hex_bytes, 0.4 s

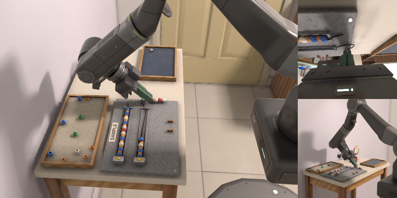R -6 613 714, 68 74 2, -3 0 100, 1. Base. Camera 637, 0 66 75, 100 0 0

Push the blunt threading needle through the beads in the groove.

7BA87B7855F655B6CFFFF800800800
